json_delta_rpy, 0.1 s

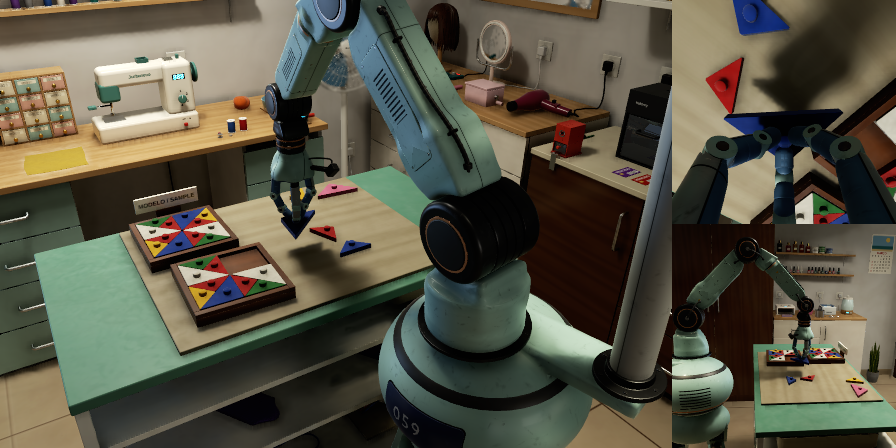R -102 -504 94, -1 0 -100, 100 -7 -1, 9, tips 0 -12 147, 11 7 147, -11 7 146. Base. Camera 592 374 672, -60 -65 -48, -73 68 -1

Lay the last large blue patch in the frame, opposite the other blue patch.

{"arm": {"position": {"x": 27.7, "y": -5.5, "z": -0.2}, "rotation": {"roll": 0.0, "pitch": 0.2, "yaw": 0.7}, "grip": 0.00}}
